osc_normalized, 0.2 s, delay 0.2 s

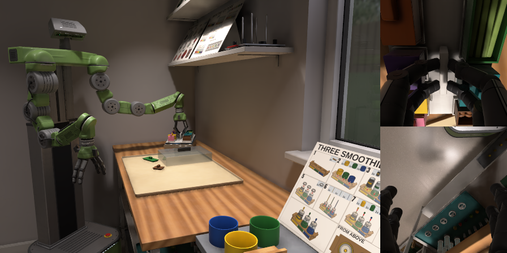R 400 -228 38, 0 0 -100, 0 100 0, 126, tips 18 -74 147, 18 74 147, -18 74 147, -18 -74 147. L 418 628 99, 4 3 -100, 94 35 5, 5, tips 18 10 146, 18 -11 146, -18 -11 146, -18 11 145. Base. Camera 1421 -1184 480, -45 88 -16, 89 45 -1

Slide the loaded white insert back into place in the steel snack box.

[0.000, 0.000, 0.000, 0.000, 0.000, 0.000, -1.00, 0.000, 0.000, 0.000, 0.000, 0.000, 0.000, 0.000, 0.000, 0.000, 0.000, 0.000, 0.000, -0.004, -0.009, -0.047, 0.010, 0.001, -0.001, 1.00, 0.000, 0.000, 0.000, 0.000, 0.000, 0.000, 0.000, 0.000, 0.000, 0.000, 0.000, 0.000, 0.000, 0.000, 0.000]
